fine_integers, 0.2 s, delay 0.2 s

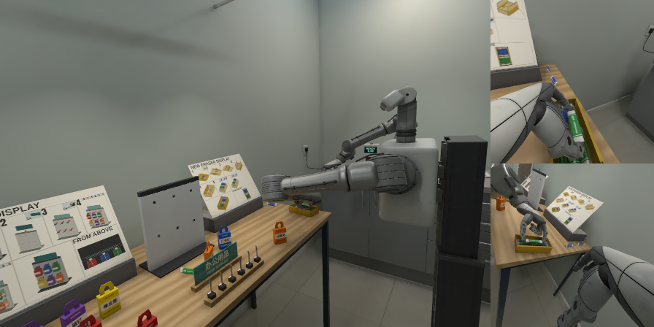R 482 -474 126, 5 20 -98, 86 49 15, 61, tips 10 -2 134, 16 104 135, 7 47 80, -11 43 71. L 541 -214 48, -13 -56 -82, -98 19 3, 42, tips 12 -11 134, 16 -89 135, 7 -49 68, -11 -46 60. Base. Camera 1 1124 553, 57 -81 -17, -82 -56 -7
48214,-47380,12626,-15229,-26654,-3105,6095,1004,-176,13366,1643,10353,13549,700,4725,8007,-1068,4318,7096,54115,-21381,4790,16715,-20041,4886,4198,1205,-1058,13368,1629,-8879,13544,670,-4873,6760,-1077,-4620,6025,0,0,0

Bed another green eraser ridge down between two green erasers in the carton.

48217,-47383,12620,-15230,-26658,-3098,6127,971,-155,13415,1638,10402,13564,701,4725,8016,-1069,4313,7097,54128,-21423,2945,16705,-20043,4918,2682,1187,-2157,13291,1689,-7896,13541,672,-4793,6823,-1073,-4542,6084,8,-3,3
